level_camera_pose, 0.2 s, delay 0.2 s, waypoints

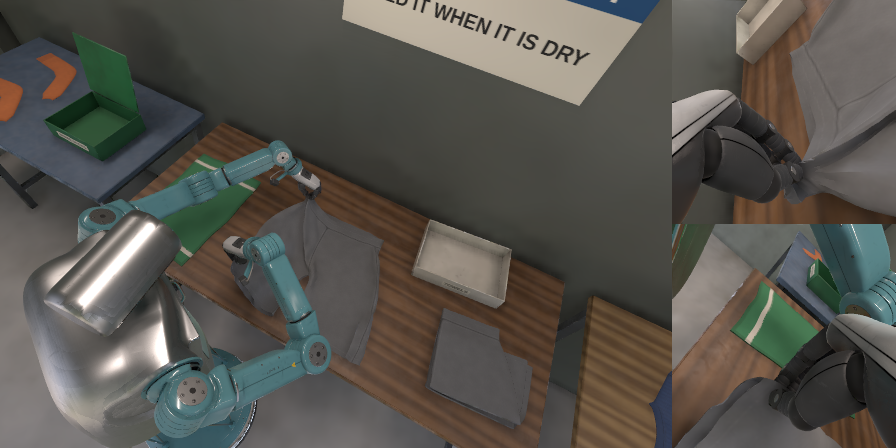R -202 974 533, -8 99 6, -79 -10 61, 0, tips 14 45 121, 17 58 124, 4 58 124. L 0 1060 868, 1 100 10, -99 0 16, 0, tips 17 -45 122, 21 -56 125, 3 -52 124. Base. Camera 1166, 8 81 57, 100 -10 0
R449744383492599506421490561000t500500500i500500500m500500500 L500765467501600510401500516000t500500500i500500500m500500500 B500500500

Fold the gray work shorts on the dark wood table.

R458736379489599509422486561000t506527485i504479490m501489495 L503761466501600510401500515000t504469482i499526487m501510495
